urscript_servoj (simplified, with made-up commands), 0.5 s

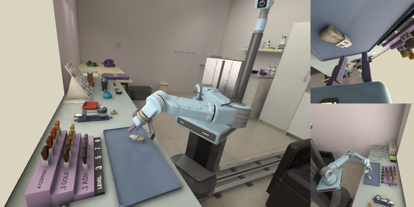R joints -53 87 -94 105 64 67 11, 625 -25 849, 32 -50 -81, 95 23 23, 37. Torso joints 453. Base. Camera 983 475 1215, -66 -66 -35, -73 68 9
servoj([-0.9255, 1.5220, -1.6326, 1.8267, 1.1209, 1.1655, 0.1971])
rq_move(123)
set_torso([0.453])
set_base([0.000, 0.000, 0.0000])

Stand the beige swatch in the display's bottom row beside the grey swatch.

servoj([-0.9423, 1.4885, -1.5788, 1.8294, 1.0110, 1.1579, -0.0175])
set_base([0.000, 0.000, -0.0001])
